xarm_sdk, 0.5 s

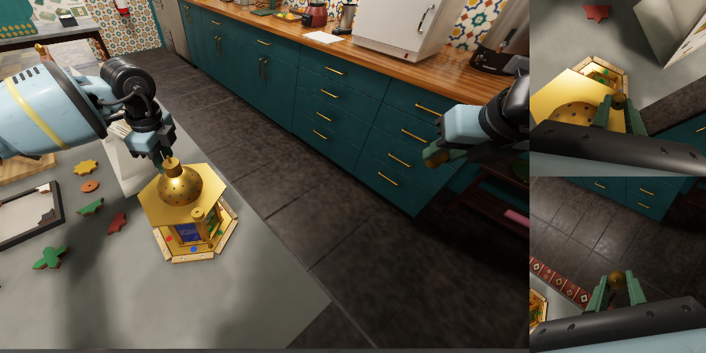R 481 -327 283, 46 -7 -88, -17 -99 -1, 29. L 565 242 173, 1 0 -100, 99 -16 1, 23. Base. Head 0 47. Camera 173 0 555, 68 0 -73, 0 -100 0
right.set_servo_cartesian([481.0, -327.1, 283.2, -179.7, -28.0, -9.8])
right.set_gripper_position(223)
left.set_servo_cartesian([565.5, 242.4, 172.5, 179.6, 0.0, 80.6])
left.set_gripper_position(180)
base.move(0.0, 0.0, 0.0)
head.move(-0.1, 47.1)

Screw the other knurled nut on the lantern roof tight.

right.set_servo_cartesian([480.8, -327.2, 283.7, -179.7, -28.0, -9.9])
right.set_gripper_position(0)
left.set_servo_cartesian([565.2, 242.1, 172.5, 180.1, -0.3, 16.7])
left.set_gripper_position(3)
base.move(0.1, -0.1, 0.0)
